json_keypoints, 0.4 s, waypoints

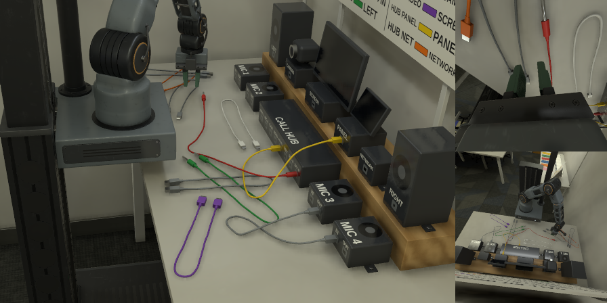R 290 350 84, 0 -1 -100, 97 -24 0, 24. Base. Camera 4 -1391 889, 20 83 -51, 98 -21 4
{"arm": {"points": [289.9, 350.4, 204.2, 268.5, 354.8, 84.1, 311.7, 344.3, 84.3]}, "base": [0.0, 0.0, 0.000]}

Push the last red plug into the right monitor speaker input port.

{"arm": {"points": [282.5, 374.3, 200.3, 260.7, 377.8, 80.3, 304.4, 370.2, 80.4]}}
